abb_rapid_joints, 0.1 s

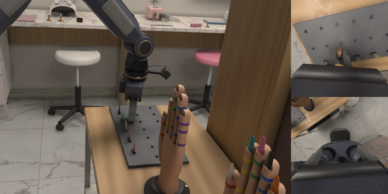R joints -39 15 22 77 -16 106 59, 287 -2 443, 0 0 -100, 0 -100 0, 110. L joints 33 36 -15 86 -8 45 -32, 397 538 31, -1 0 -100, 14 -99 0, 18. Torso joints 507. Camera 552 -333 493, -12 90 -41, 98 18 9
T_ROB_R: MoveAbsJ [-38.5,15.4,22.2,77.5,-15.9,105.6,59.0], vmax, fine, tool0;
T_ROB_R: g_MoveTo 110.0;
T_ROB_L: MoveAbsJ [32.8,36.3,-15.5,86.1,-7.5,44.8,-31.6], vmax, fine, tool0;
T_ROB_L: g_MoveTo 18.5;
Set_torso [507.2];

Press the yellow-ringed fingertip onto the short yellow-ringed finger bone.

T_ROB_R: MoveAbsJ [-38.5,15.4,22.2,77.6,-15.9,105.5,59.0], vmax, fine, tool0;
T_ROB_L: MoveAbsJ [32.1,35.4,-15.7,86.4,-7.7,45.6,-31.1], vmax, fine, tool0;
T_ROB_L: g_MoveTo 0.4;
